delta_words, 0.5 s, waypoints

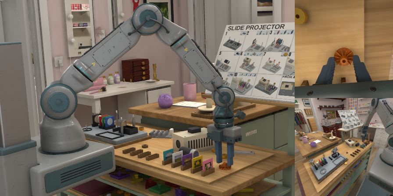R 238 469 1416, 0 100 0, 68 0 -73, 35. Base. Camera 505, -1 17 99, 100 5 0

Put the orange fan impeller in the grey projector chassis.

R down 2 tipaway 0 close 35 B500500500
